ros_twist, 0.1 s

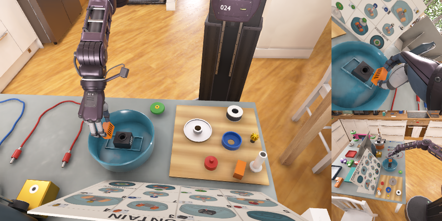R 655 -280 956, 0 -1 -100, 98 20 0, 36, tips 13 14 105, 20 63 106, 5 61 105, -9 36 47, -18 35 43. Base. Camera 922 28 1433, -60 -25 -76, -32 95 -6

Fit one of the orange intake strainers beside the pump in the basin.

twist: {linear: {x: -0.009, y: -0.002, z: -0.016}, angular: {x: -0.36, y: -0.31, z: 0.00}}
gripper: {position: 0.021}
thumb: {thumb_x: 0.000, thumb_y: 0.000, thumb_z: 0.000}
index: {index_x: 0.000, index_y: 0.000, index_z: 0.000}
middle: {middle_x: 0.000, middle_y: 0.000, middle_z: 0.000}
ring: {ring_x: 0.000, ring_y: 0.000, ring_z: 0.000}
little: {little_x: 0.000, little_y: 0.000, little_z: 0.000}
cmd_vel: {linear: {x: 0.000, y: 0.000}, angular: {z: 0.00}}
